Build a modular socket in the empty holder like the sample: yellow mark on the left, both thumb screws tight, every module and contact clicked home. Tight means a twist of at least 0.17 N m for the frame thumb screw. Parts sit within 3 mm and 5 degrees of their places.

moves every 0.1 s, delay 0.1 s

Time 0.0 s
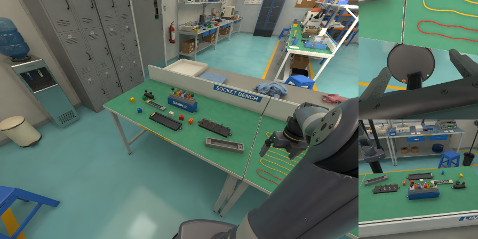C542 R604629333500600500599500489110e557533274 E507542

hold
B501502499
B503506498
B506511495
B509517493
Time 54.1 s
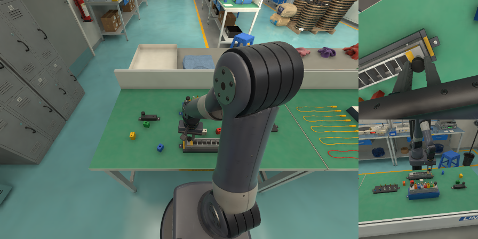C552 R513659341500600500401500512023e528533293 E500552

R501500499500533500500
R501500499500548500500
R501500499500553500500
R501500499500554500500
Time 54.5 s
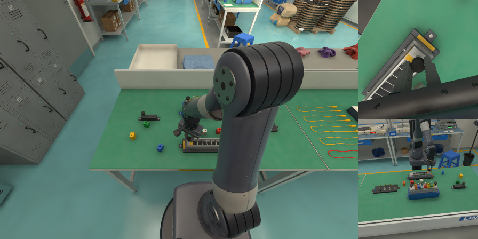C552 R513659341500600500420500560023e528533293 E500552

R501500499500554500500
R501500499500553500500
R501500500500554500500
R501500500500554500500
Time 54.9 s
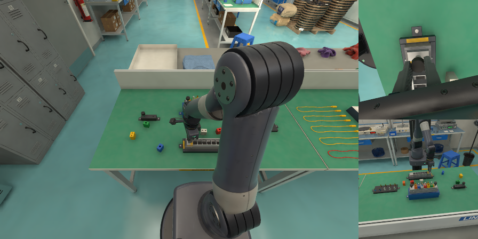C552 R513659341500600500488500599023e528533293 E500552

R501500500500554500500
R501500500500554499500
R501500500500554499500
R501500500500553500500
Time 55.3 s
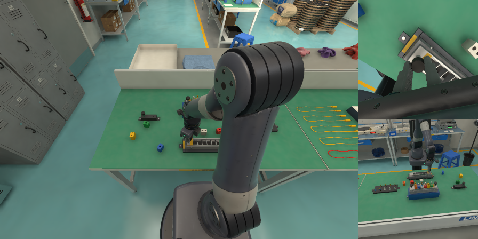C552 R513659341500600500563500577023e528533293 E500552

R501500500500554500500
R501500500500554500500
R501500500500554500500
R501500500500554499500
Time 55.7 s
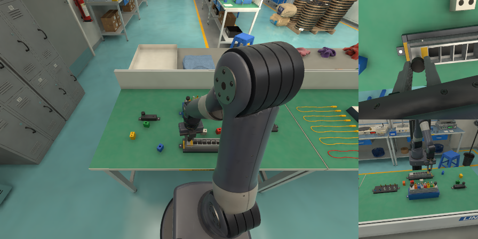C552 R513659341500600500600500507023e528533293 E500552

R501500500500553499500
R501500500500554500500
R501500500500554500500
R502500500500554499500
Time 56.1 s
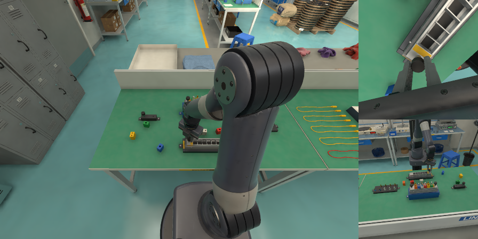C552 R513659341500600500575501434023e528533293 E500552

R502500500500554499500
R502499500500554499500
R502499500500554499500
R502499500500554499500
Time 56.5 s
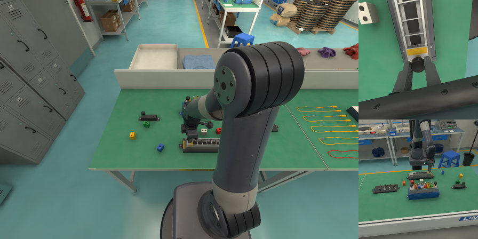C552 R513659341500600500503500400023e528533293 E500552

R502499500500553500500
R502499499500541500500
R502499499499520500500
hold
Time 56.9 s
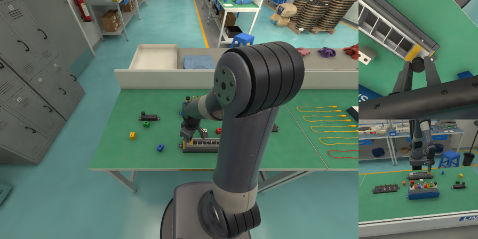C552 R513659341500600501441500419023e528533293 E500552

hold
R502499499500499500510
R502499499500499500508
hold
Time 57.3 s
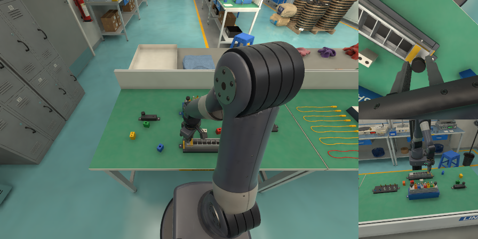C552 R513659341500600500440500420032e528533293 E500552

R500500500
R500500500500496500500
R500500500500477500500
R500500499500456500500
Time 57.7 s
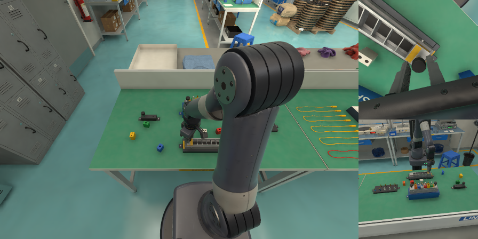C552 R513659341500600500446500416031e528533293 E500552

R501500499500447500500
R501499499500444500500
R501499500500444500500
R500500500500444500500
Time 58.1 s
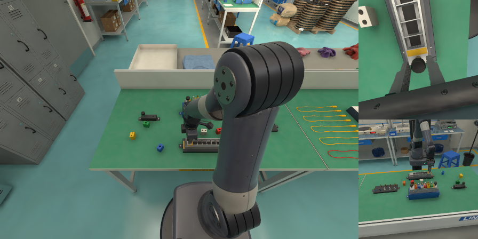C552 R513659341500600500522500402031e528533293 E500552

R500500500500445500500
R501499499500444500500
R501499499500444501500
R501500500499444501500
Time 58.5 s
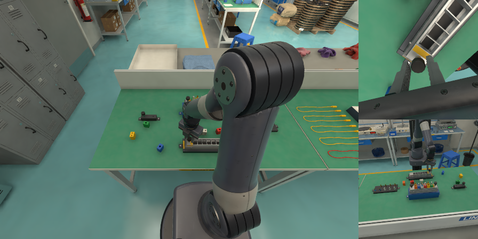C552 R513659341500600500587500451031e528533293 E500552

R501500500500445500500
R500500500500444500500
R500499499500445500500
R501499499500445500500
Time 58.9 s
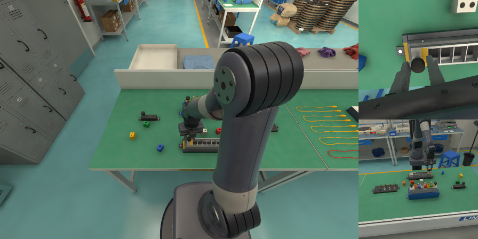C552 R513659341500600500595500532031e528533293 E500552

R501500499500444500500
R501500500500443500500
R500500500500444500500
R500499500500445501500
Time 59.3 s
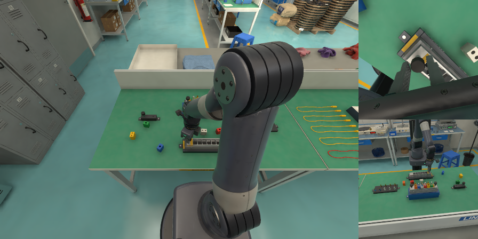C552 R513659341500600500540500592031e528533293 E500552

R501499500500445501500
R501500500500444500500
R501500499500444500500
R500499499500444500500
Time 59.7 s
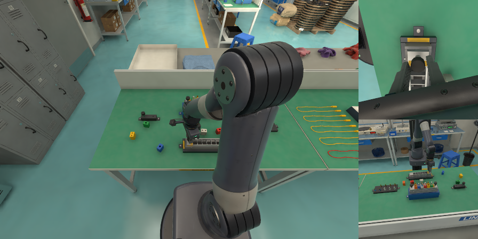C552 R513659341500600500459500591031e528533293 E500552

R501499500500445500500
R500500500500447501500
R500500500500455501500
R501500499500467500500
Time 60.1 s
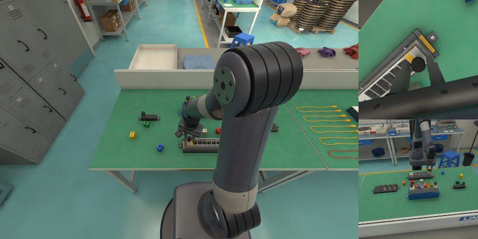C552 R513659341500600500406500534031e528533293 E500552

R501499499500482500500
hold
hold
R501500500501500500484
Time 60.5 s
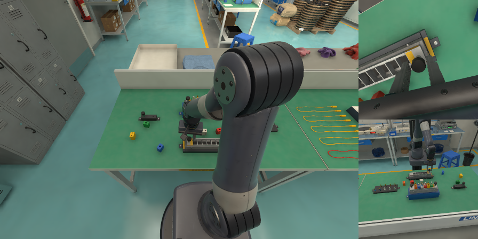C552 R513659341500600500401500512031e528533293 E500552

hold
R500500499500500500500
R501500499
R501500499500504500500
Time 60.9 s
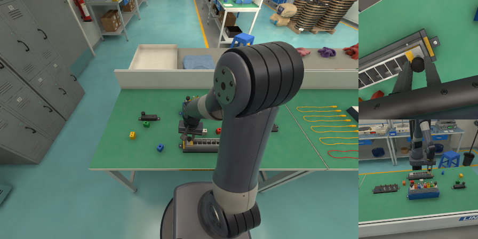C552 R513659341500600500401500512023e528533293 E500552

R501500499500523500500
R501500499500542500500
R501500499500552500500
R501500499500553500500
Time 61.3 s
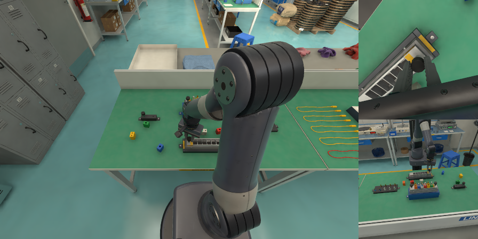C552 R513659341500600500414500552023e528533293 E500552

R501500499500554500500
R501500499500554500500
R501500500500554500500
R501500500500554500500
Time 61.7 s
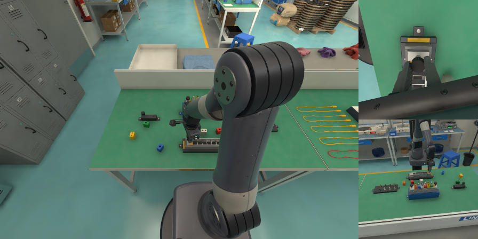C552 R513659341500600500478500598023e528533293 E500552

R501500500500554500500
R501500500500554500500
R501499500500553500500
R501499500500553500500
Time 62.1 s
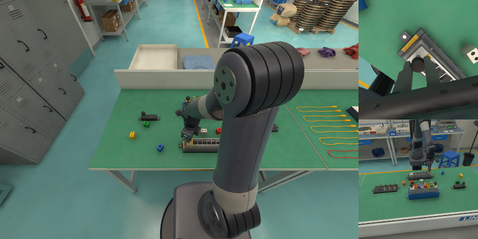C552 R513659341500600500555500583023e528533293 E500552

R501499500500554500500
R501499500500554500500
R501499500500555500500
R501499500500555500500
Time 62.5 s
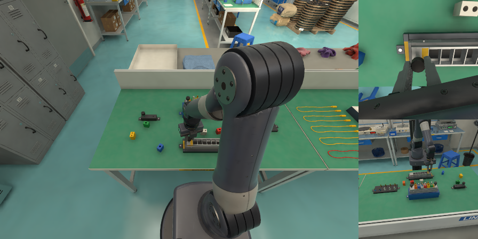C552 R513659341500600500598500518023e528533293 E500552

R501499500500554500500
R501499500500554500500
R501499500500553500500
R502499500500554500500
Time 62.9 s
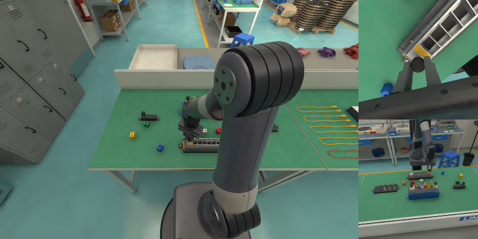C552 R513659341500600500581500442023e528533293 E500552

R502499500500555500500
R502499500500554500500
R502499500500554500500
R502499499499553500500
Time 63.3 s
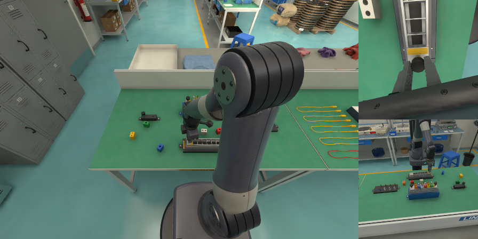C552 R513659341500600501514501401023e528533293 E500552

R502499499499554500500
R502499500500550500500
R502499499500531500500
hold
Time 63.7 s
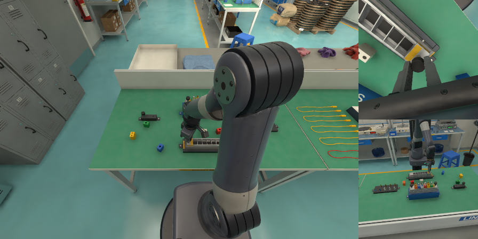C552 R513659341500600501443500418023e528533293 E500552

hold
hold
R502499500499500500510
R502499500499500500508
hold
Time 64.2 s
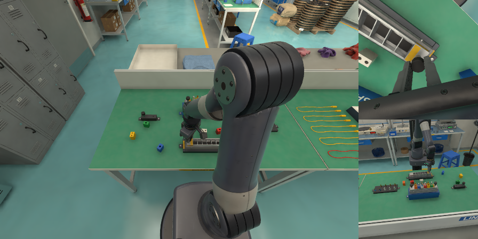C552 R513659341500600500440500420027e528533293 E500552

hold
R500500499500487500500
R500500499501465500500
R500499500501451500500
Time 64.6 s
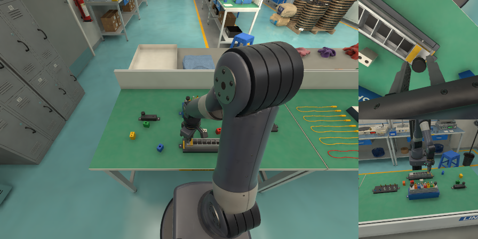C552 R513659341500600500446500416031e528533293 E500552

R501499500500446500500
R501500499499446500500
R501500499500445500500
R500499500500445501500
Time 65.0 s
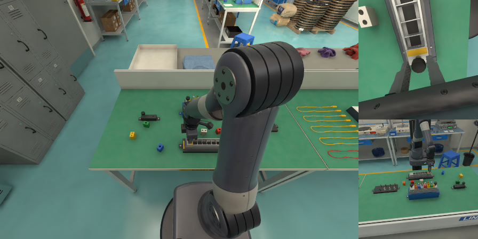C552 R513659341500600500520500402031e528533293 E500552

R500499500500445501500
R501500500500446500500
R501500499500446500500
R500500499500445500500
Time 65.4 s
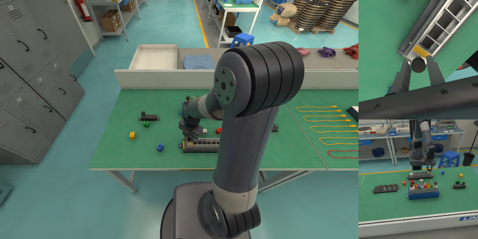C552 R513659341500600500586500449031e528533293 E500552

R501499499500445500500
R501499500500445500500
R501500500500446500500
R500500500500445500500
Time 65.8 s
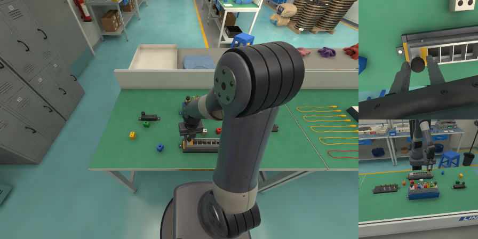C552 R513659341500600500596500528031e528533293 E500552

R500500499500444500500
R501499499500445500500
R501499500500445500500
R501500500500446500500
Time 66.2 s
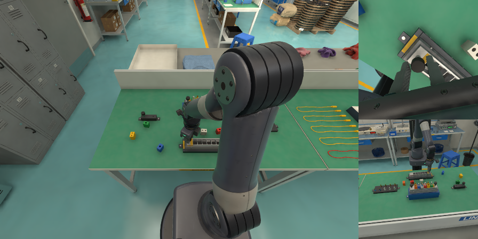C552 R513659341500600500544500590031e528533293 E500552

R500500499500445500500
R500500499499444500500
R501499500500445500500
R501499500500452501500
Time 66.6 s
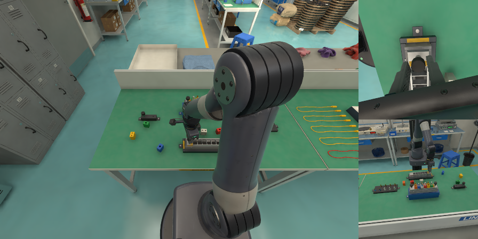C552 R513659341500600500465500594031e528533293 E500552

R501499499500464501500
R500500500500479500500
R500500500500491500500
hold
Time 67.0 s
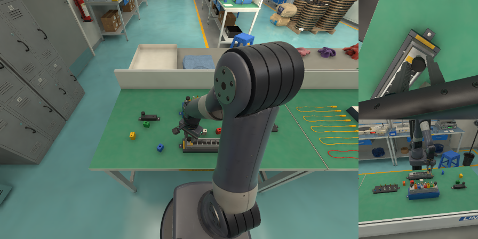C552 R513659341500600500421500561031e528533293 E500552

hold
R501500500500500500469
hold
hold
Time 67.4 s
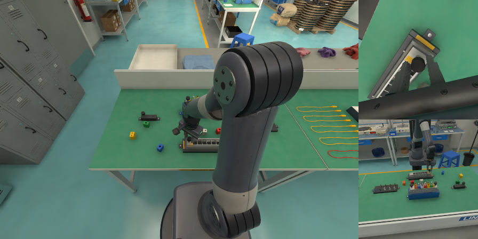C552 R513659341500600500420500560030e528533294 E500552

R501499499
hold
hold
R501499499500513500500
R501499499500535500500
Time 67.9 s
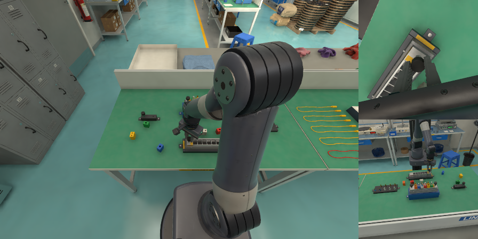C552 R513659341500600500420500560023e528533293 E500552

R501499499500549500500
R500499499500553500500
R500499500500554499500
R500499500500554499500
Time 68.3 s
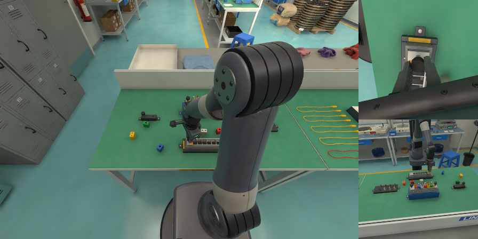C552 R513659341500600500472500596023e528533293 E500552

R501499500500554500500
R501499500500554500500
R501499499500555500500
R501499499500556500500
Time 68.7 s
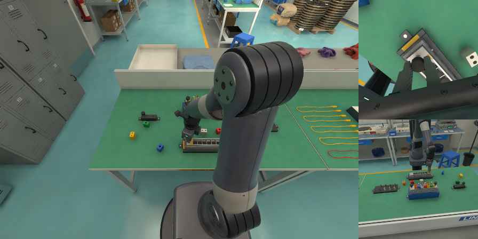C552 R513659341500600500550500587023e528533293 E500552

R501499500500554499500
R501499500500554499500
R501499500500555500500
R501499500500554500500
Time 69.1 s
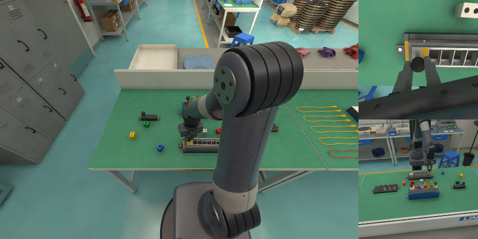C552 R513659341500600500598500521023e528533293 E500552

R501499500500555499500
R501499500500555499500
R502499500500554499500
R502499500500555499500
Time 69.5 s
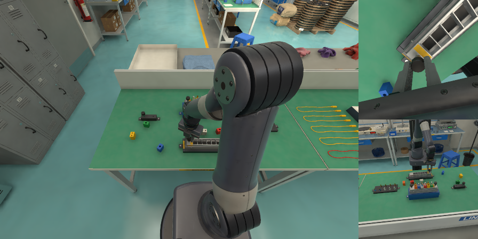C552 R513659341500600500583500444023e528533293 E500552

R502499500500555499500
R502499499500555499500
R502499499500554499500
R502499499500555499500
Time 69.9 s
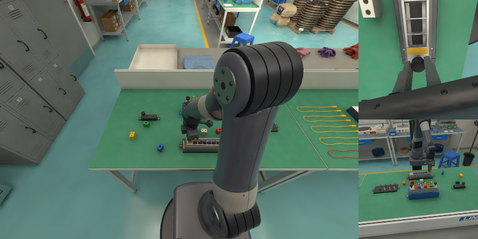C552 R513659341500600500515500401023e528533293 E500552

R502499499499556500500
R502499499499555500500
R501499499500543500500
R501499500500523500500
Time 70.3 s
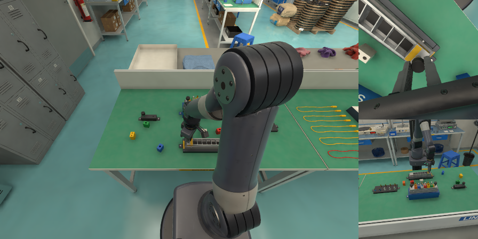C552 R513659341500600500439500420024e528533293 E500552

R501499500
hold
hold
R501499500500501500513
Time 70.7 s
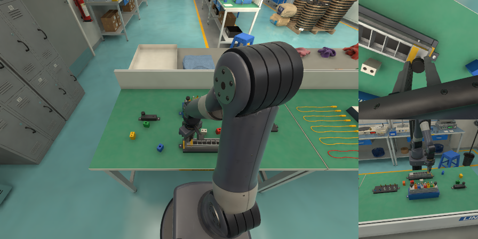C552 R513659341500600500425500434023e528533294 E500552

hold
hold
hold
R498494501
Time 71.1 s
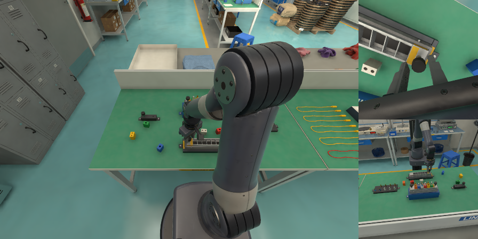C552 R513659341500600500425500434036e528533293 E500552

R495484503500499500500
R487479509500491500500
R475479518500477500500
R464485525500467500500
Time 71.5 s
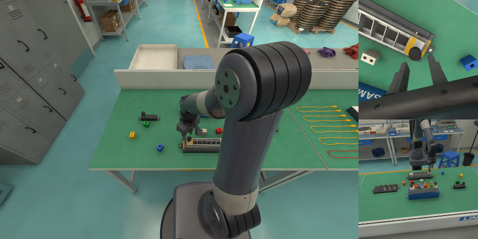C552 R509652344500600500431500427036e528532291 E500552

R459492528500463500500
R457498530500461500500
R457502531500461501500
R457503530500461501500
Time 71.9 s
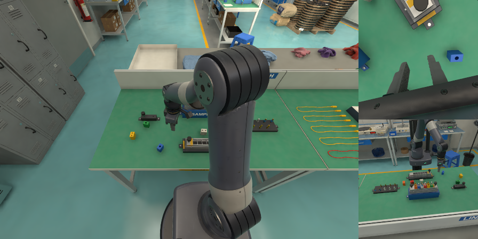C552 R491649356501600500481500402036e520536297 E500552

R458503530500461501500
R458503530500462501500
R457503530500462501500
R458503529501462501500
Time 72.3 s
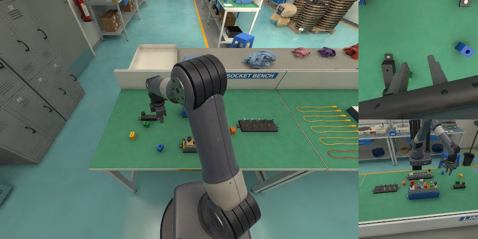C552 R472651370500600499538499408036e510545308 E500552

R459503529501462501500
R460503529500463501500
R462503527500465501500
R467503523501470501500
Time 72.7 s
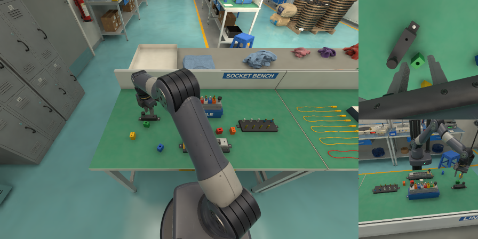C552 R454652382500600499582499442036e499559318 E500552

R473503519501475500500
R482504513500482500500
R489506507500489501500
R496505503501495501500
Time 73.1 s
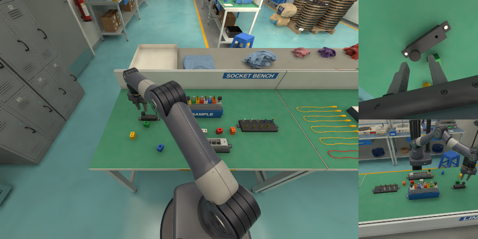C552 R443654390500600499596499472036e491573324 E500552

R499502501
hold
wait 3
R501498499
R501498498
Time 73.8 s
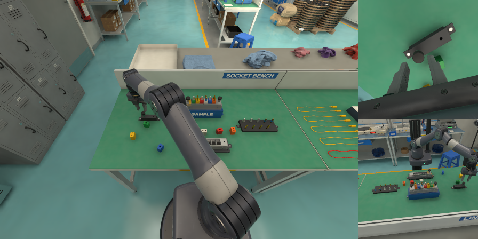C552 R442656390500600500597500475036e491575325 E500552

hold
R501498499
hold
hold
